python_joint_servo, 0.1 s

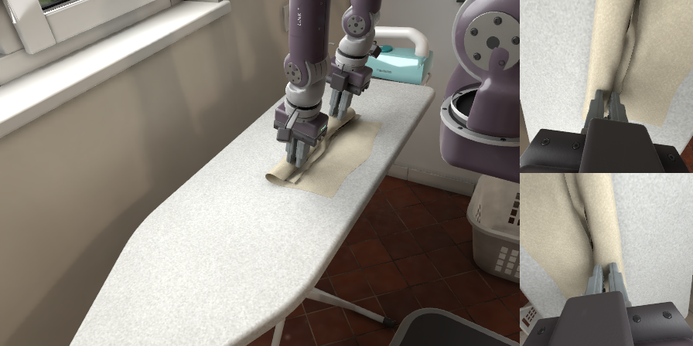R joints -16 37 34 100 5 -4 -80, 432 -86 931, 22 6 -97, 98 1 22, 12. L joints -13 36 38 98 2 -5 -78, 427 103 919, 21 -5 -98, -98 -2 -21, 12. Torso joints 841. Base. Camera -9 702 1445, 54 -59 -60, -79 -60 -12
right.servo_j([-0.274, 0.648, 0.589, 1.743, 0.081, -0.065, -1.391])
right.gripper.move(0.012)
left.servo_j([-0.234, 0.635, 0.668, 1.704, 0.038, -0.088, -1.362])
left.gripper.move(0.012)
torso.move(0.841)
base.move(0.000, 0.000, 0.000)

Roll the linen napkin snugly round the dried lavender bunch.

right.servo_j([-0.277, 0.650, 0.594, 1.736, 0.064, -0.062, -1.371])
left.servo_j([-0.228, 0.631, 0.634, 1.700, 0.067, -0.040, -1.396])
